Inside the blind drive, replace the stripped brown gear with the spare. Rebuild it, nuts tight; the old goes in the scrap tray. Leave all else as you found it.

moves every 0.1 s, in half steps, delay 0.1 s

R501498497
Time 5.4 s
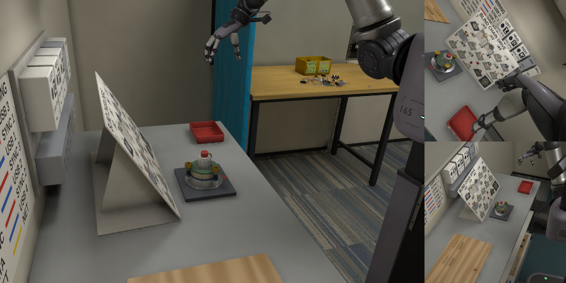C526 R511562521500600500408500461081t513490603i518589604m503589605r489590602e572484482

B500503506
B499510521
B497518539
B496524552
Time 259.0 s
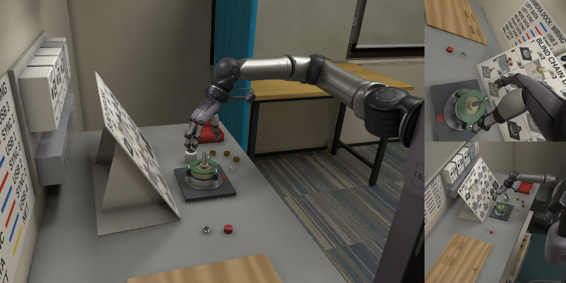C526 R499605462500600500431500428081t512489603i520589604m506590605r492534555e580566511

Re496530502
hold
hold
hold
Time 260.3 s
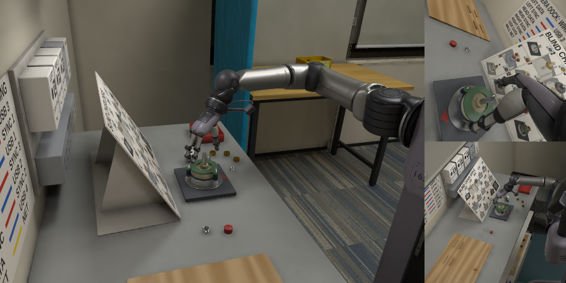C526 R499614462500600500431500428081t512489603i520589604m506590605r492534555e580571512

hold
R502500499
R502514499
R501528497
R501536497
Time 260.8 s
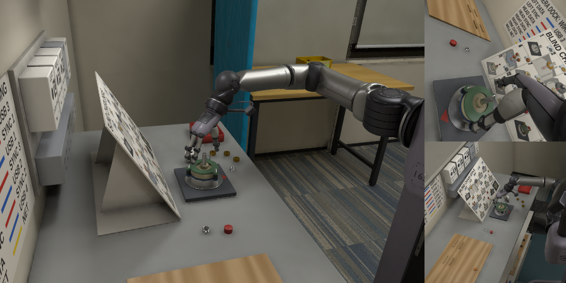C526 R499614462500600500431500428081t512489603i520589604m506590605r492534555e580571512

R501536497
R502530499
R502524499
R501514497
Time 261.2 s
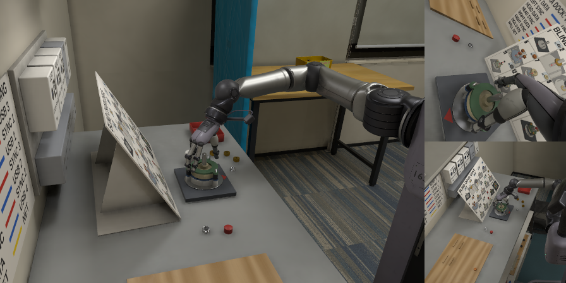C526 R499621462500600500431500428081t512489603i520589604m506590605r492534555e580571512

hold
hold
hold
Rt500509501i500496501m500496500
Rt500510501i500495501m500495500
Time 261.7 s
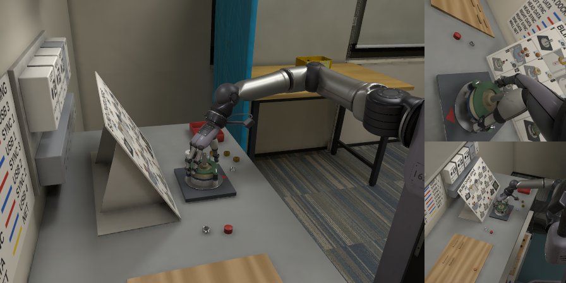C526 R499623462500600500431500428081t512489603i520589604m506590605r492534555e580572512

Ri500495500m500495500
Rt500501500i500502499m500495500
Ri500504499m500495500
Rm500495500
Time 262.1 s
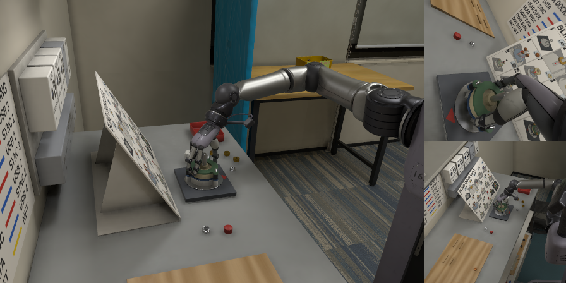C526 R499623462500600500431500428075t513496604i520583606m506584605r492534555e580572512

Rt500504501m500499500
Rt500511501i500498500m500498500r500500499
Rt500516501i500495501m500495500r500500497
Rt500518501i500494502m500492500
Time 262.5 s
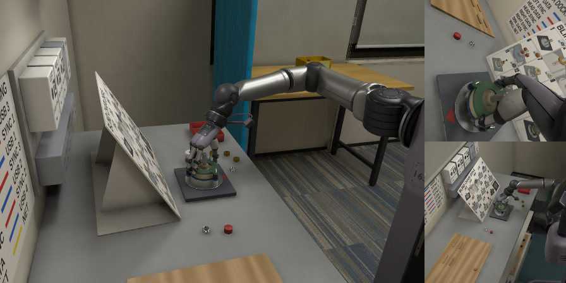C526 R499623462500600500431500428075t513497604i520586605m506583605r492534555e580572512

R499498498m500491500
R499492498i499494501m500489500r500500498
R499486498m500490500r500500498
R499482498t499517500r500500498
